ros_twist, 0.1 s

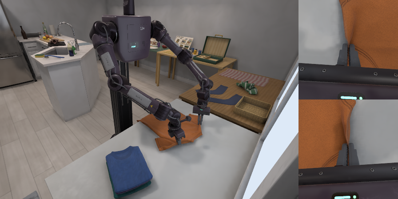R 595 -84 26, 20 19 -96, 91 -40 11, 2. L 593 176 25, 19 -19 -96, -91 -41 -10, 3. Base. Camera 901 -661 691, -60 62 -51, 71 71 2

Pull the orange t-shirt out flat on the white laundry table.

right_twist: {linear: {x: -0.002, y: 0.006, z: -0.008}, angular: {x: 0.00, y: -0.06, z: -0.01}}
right_gripper: {position: 0.000}
left_twist: {linear: {x: 0.000, y: 0.000, z: 0.000}, angular: {x: 0.00, y: 0.00, z: 0.00}}
left_gripper: {position: 0.006}
cmd_vel: {linear: {x: 0.000, y: 0.000}, angular: {z: 0.00}}
